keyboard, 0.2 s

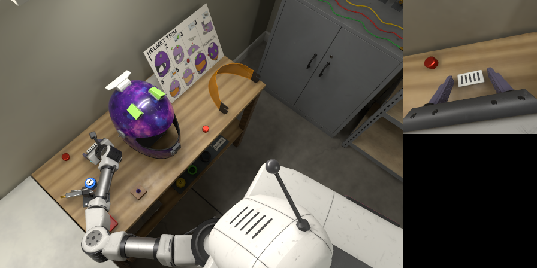R -418 1314 567, -57 70 43, 60 0 80, 78. Base. Camera 2083, 5 89 44, 100 -5 0

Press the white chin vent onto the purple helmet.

> x40
